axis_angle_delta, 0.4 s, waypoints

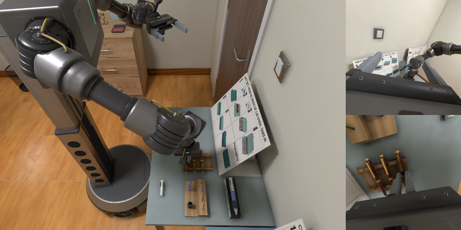R 455 -282 29, 0 0 -100, -99 12 0, 10. L 440 40 493, 54 -84 -7, -84 -54 6, 110. Camera 374 -772 923, 4 66 -75, 99 -10 -3

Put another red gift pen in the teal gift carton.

right position: -0.3 1.7 5.2; rotation: -0.04 0.11 0.99 9.8; gripper: 0.8
left position: 0.0 0.0 0.0
